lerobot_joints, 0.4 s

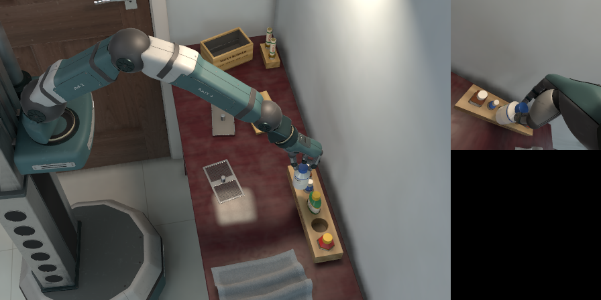R joints 15 44 80 19 -6, 727 -173 986, -2 -7 -100, 98 -18 0, 12, tips 15 28 124, 15 64 125, 6 45 63. Torso joints 661. Base. Camera 429 -1009 2255, 6 58 -81, 99 -10 0
{"j1.pos": 15.5, "j2.pos": 44.0, "j3.pos": 80.0, "j4.pos": 19.1, "j5.pos": -6.5, "grip.pos": 12, "thumb_x.pos": 15.2, "thumb_y.pos": 27.7, "thumb_z.pos": 124.2, "index_x.pos": 15.2, "index_y.pos": 63.5, "index_z.pos": 125.0, "middle_x.pos": 6.5, "middle_y.pos": 45.1, "middle_z.pos": 62.6, "t1.pos": 661.4, "forward.pos": 0.0, "left.pos": 0.0, "turn_left.pos": 0.0}

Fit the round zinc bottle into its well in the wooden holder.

{"j1.pos": 20.4, "j2.pos": 56.0, "j3.pos": 60.8, "j4.pos": 26.1, "j5.pos": -6.8, "grip.pos": 0, "thumb_x.pos": 16.3, "thumb_y.pos": 39.0, "thumb_z.pos": 121.5, "index_x.pos": 16.5, "index_y.pos": 53.5, "index_z.pos": 122.1, "middle_x.pos": 6.4, "middle_y.pos": 45.1, "middle_z.pos": 62.6, "t1.pos": 661.4, "forward.pos": 0.0, "left.pos": 0.0, "turn_left.pos": 0.0}
